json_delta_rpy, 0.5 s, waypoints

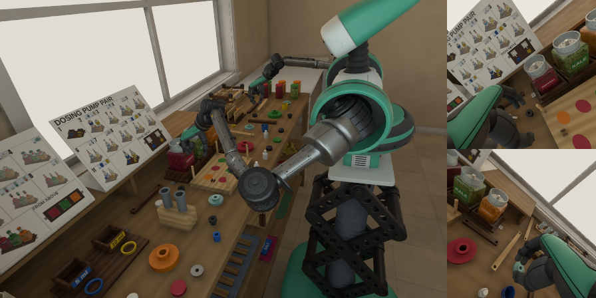R 461 -322 209, 0 -1 -100, 100 0 0, 16, tips 14 31 125, 23 62 125, 7 63 125, -10 40 66, -21 39 60. L 538 183 183, 0 -3 -100, -100 0 0, 53, tips 15 -13 125, 24 -80 125, 6 -81 125, -10 -40 66, -21 -39 60. Base. Camera 40 919 670, 40 -78 -48, -91 -41 -10

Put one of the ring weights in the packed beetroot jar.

{"right": {"position": {"x": -0.1, "y": 0.0, "z": 0.1}, "rotation": {"roll": -0.1, "pitch": 0.0, "yaw": 0.0}, "thumb": {"thumb_x": 0.1, "thumb_y": 0.2, "thumb_z": 0.0}, "ring": {"ring_x": 0.0, "ring_y": -0.1, "ring_z": -0.2}, "little": {"little_x": 0.3, "little_y": -0.1, "little_z": 0.1}}, "left": {"position": {"x": -76.7, "y": 46.3, "z": -66.3}, "rotation": {"roll": 1.1, "pitch": 0.4, "yaw": 0.1}, "thumb": {"thumb_x": 0.2, "thumb_y": 0.0, "thumb_z": -0.5}, "index": {"index_x": 0.0, "index_y": -0.5, "index_z": -0.3}, "middle": {"middle_x": 0.1, "middle_y": -0.3, "middle_z": 0.4}, "ring": {"ring_x": 0.0, "ring_y": 0.0, "ring_z": -0.3}, "little": {"little_x": 0.2, "little_y": 0.1, "little_z": 0.0}}, "base": {"forward": 0.0, "left": 0.1, "turn_left": 0.0}}
